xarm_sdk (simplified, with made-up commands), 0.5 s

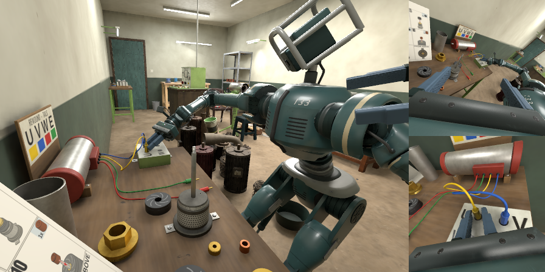R 544 -260 68, 79 33 -51, 39 -92 0, 22. L 291 304 322, 55 -79 -27, -72 -62 33, 110. Base. Camera 630 485 348, -38 -87 -31, -92 39 3
right.set_servo_cartesian([544.4, -260.0, 68.5, 179.8, -59.6, 23.0])
right.set_gripper_position(167)
left.set_servo_cartesian([291.2, 304.0, 322.1, 129.2, -64.8, -1.4])
left.set_gripper_position(850)
base.move(0.0, 0.0, 0.0)

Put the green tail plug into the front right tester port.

right.set_servo_cartesian([525.5, -262.3, 86.4, 181.7, -51.7, 19.6])
right.set_gripper_position(260)
left.set_servo_cartesian([291.2, 304.0, 322.0, 129.2, -64.8, -1.3])
